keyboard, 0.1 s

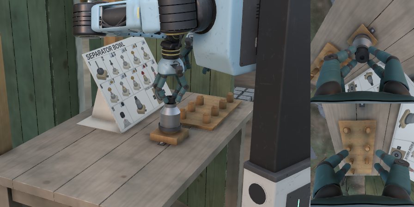R 150 460 1696, 0 100 0, -89 0 46, 60, tips 19 -38 131, 19 38 131, -19 38 131, -19 -38 131. L 50 506 1501, 0 100 0, -95 0 -31, 26, tips 19 21 131, 19 -21 131, -19 -20 131, -19 21 131. Base. Camera 640, 0 33 94, 100 0 0

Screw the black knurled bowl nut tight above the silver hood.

L> x3 thumb 0 -2 0 index 0 2 0 middle 0 3 0 ring 0 -3 0
